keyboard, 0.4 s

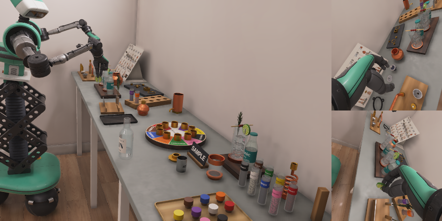R -376 393 1850, 1 100 -1, 12 1 99, 2, tips 15 38 125, 24 55 126, 7 54 126, -10 41 59, -21 41 54. L -535 325 2458, 1 100 -1, -97 1 26, 52, tips 15 -13 124, 24 -80 125, 6 -80 125, -10 -40 66, -21 -39 59. Base. Camera 568, 2 30 95, 100 -7 0

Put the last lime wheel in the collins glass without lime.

R> a14 r37 w81 e16 x2
